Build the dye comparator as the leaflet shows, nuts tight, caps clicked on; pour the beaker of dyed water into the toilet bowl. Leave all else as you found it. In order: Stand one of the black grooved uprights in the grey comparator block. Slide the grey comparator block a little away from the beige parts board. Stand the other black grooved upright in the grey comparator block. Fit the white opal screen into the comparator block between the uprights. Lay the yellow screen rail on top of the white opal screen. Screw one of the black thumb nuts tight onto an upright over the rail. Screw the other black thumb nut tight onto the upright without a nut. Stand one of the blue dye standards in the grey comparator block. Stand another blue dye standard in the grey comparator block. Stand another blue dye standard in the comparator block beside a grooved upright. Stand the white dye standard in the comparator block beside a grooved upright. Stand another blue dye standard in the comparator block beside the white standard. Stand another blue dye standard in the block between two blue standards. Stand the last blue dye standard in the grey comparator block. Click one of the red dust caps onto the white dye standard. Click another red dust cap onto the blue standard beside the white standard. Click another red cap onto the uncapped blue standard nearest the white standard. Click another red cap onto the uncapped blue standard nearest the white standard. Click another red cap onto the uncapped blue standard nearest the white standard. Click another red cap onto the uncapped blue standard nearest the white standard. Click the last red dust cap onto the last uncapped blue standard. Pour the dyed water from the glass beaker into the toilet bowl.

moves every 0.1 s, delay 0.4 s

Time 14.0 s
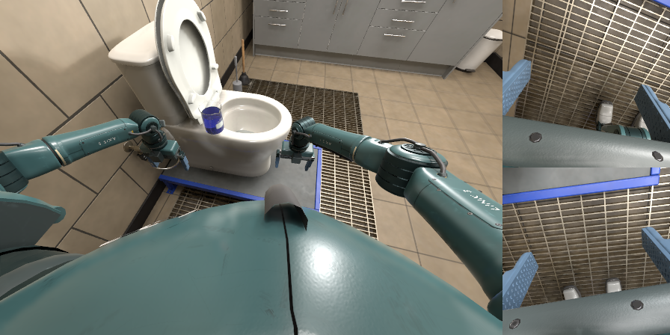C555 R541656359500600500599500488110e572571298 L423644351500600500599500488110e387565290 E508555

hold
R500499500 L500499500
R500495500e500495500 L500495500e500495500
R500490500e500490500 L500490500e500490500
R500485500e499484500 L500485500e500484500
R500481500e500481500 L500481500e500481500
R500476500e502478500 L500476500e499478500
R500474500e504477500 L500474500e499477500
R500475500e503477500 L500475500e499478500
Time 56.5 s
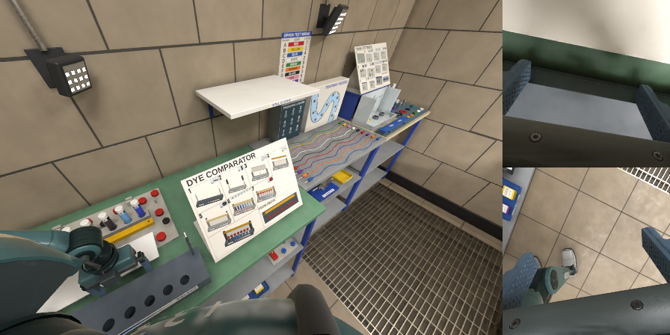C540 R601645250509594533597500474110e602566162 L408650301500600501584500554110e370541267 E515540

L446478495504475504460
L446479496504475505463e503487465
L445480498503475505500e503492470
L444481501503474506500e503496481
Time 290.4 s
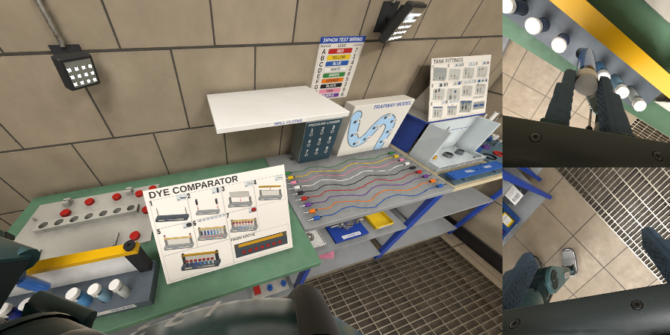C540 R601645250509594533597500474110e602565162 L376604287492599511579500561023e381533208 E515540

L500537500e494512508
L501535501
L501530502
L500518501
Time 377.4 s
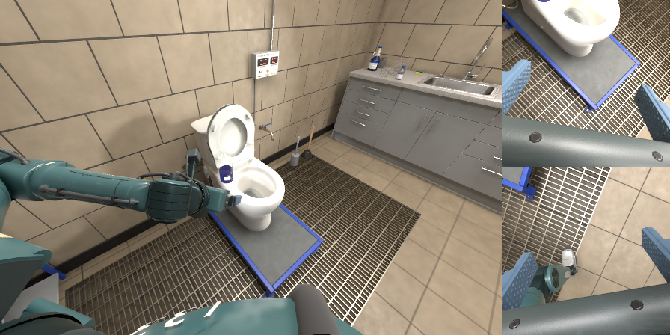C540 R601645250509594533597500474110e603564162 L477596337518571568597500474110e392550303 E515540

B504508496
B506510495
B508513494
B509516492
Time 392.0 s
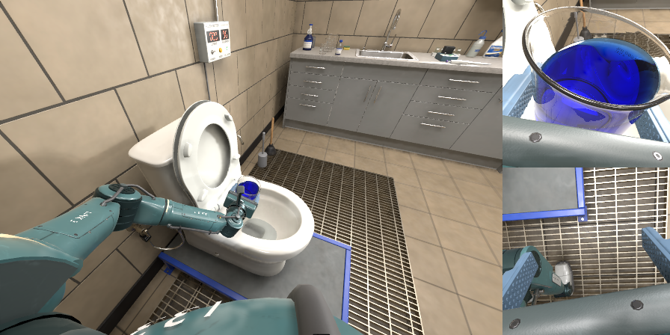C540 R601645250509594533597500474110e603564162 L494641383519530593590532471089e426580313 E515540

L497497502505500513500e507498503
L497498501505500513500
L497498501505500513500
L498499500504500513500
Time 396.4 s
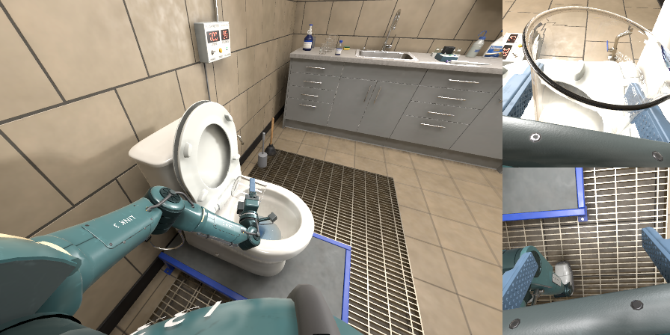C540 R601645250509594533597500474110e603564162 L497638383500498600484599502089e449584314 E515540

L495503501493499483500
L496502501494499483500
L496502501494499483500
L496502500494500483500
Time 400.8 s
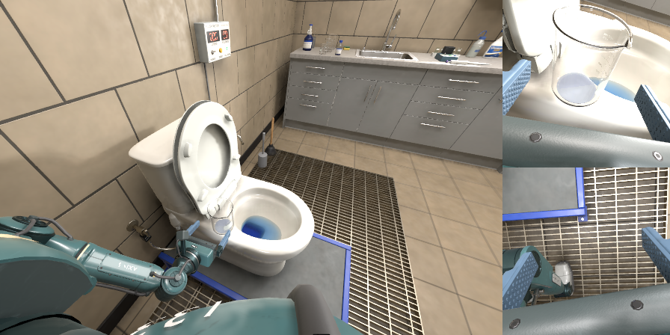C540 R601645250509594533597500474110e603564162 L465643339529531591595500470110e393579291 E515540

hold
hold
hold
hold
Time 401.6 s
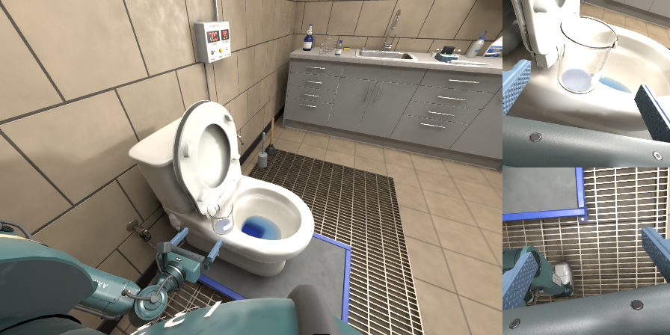C540 R601645250509594533597500474110e603564162 L461635328529531591595501470110e386573286 E515540

hold
hold
hold
hold
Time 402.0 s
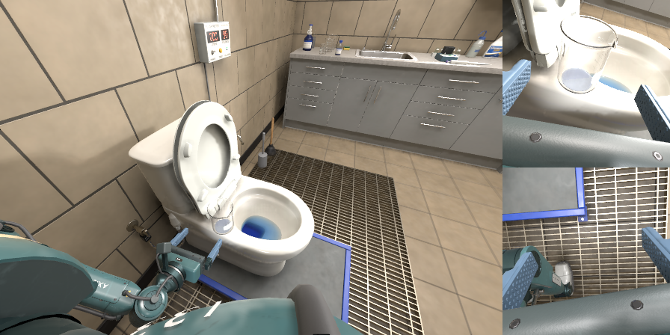C540 R601645250509594533597500474110e603564162 L461635328529531591595501470110e386574286 E515540

hold
hold
hold
hold
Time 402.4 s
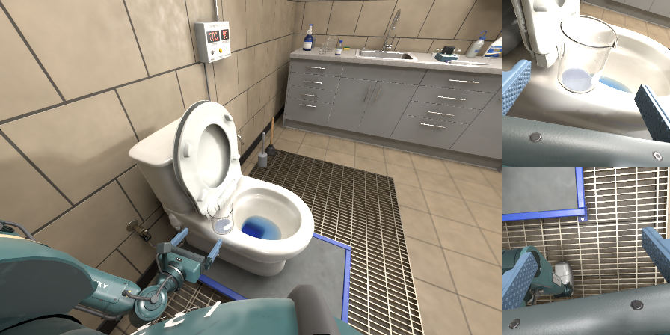C540 R601645250509594533597500474110e603564162 L461635328529531591595501470110e386574286 E515540

hold
hold
hold
hold
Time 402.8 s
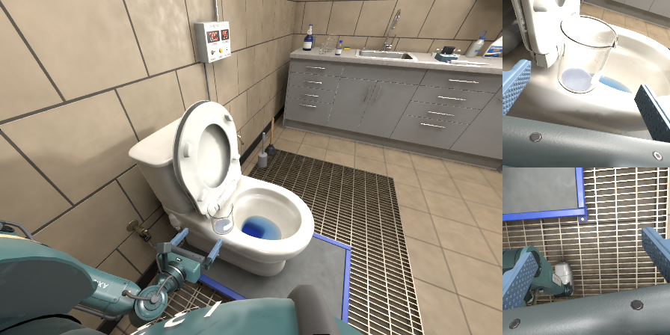C540 R601645250509594533597500474110e603564162 L461635328529531591595501470110e386574286 E515540

hold
hold
hold
hold
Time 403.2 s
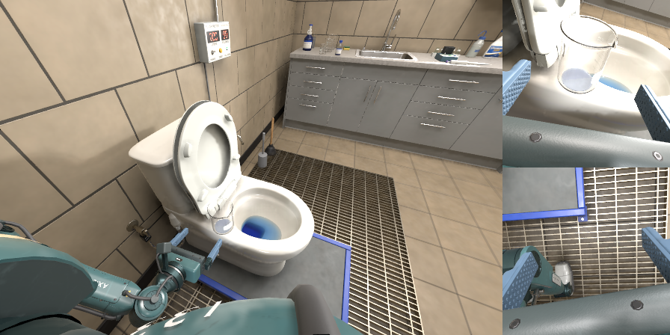C540 R601645250509594533597500474110e603564162 L461635328529531591595501470110e386574286 E515540

done
